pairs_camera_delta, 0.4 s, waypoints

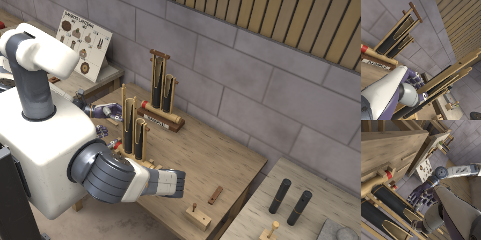R -290 72 1293, 69 -41 59, -72 -42 55, 52, tips 15 13 124, 21 80 125, 4 80 126, -12 81 122, -27 83 109. L -246 -8 1360, 75 50 -42, -64 45 -62, 12, tips 16 -33 124, 21 -59 125, 4 -59 125, -12 -69 122, -28 -71 109. Base. Camera 1133, 10 -75 -65

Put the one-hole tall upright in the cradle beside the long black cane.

R: position x=+0 y=+0 z=+0 grip=-1 thumb thumb_x=+0 thumb_y=+0 thumb_z=+0 index index_x=+0 index_y=+0 index_z=+0 middle middle_x=+0 middle_y=+0 middle_z=+0 ring ring_x=+0 ring_y=+0 ring_z=+0 little little_x=+0 little_y=+0 little_z=+1 | L: position x=-3 y=+18 z=+15 rotation rx=+0.1 ry=-0.4 rz=-1.1 grip=-12 thumb thumb_x=+0 thumb_y=-11 thumb_z=-3 index index_x=+0 index_y=+5 index_z=-2 middle middle_x=+1 middle_y=+4 middle_z=-2 little little_x=+0 little_y=+0 little_z=+0 | base forward=+0 left=+0 turn_left=+0.0
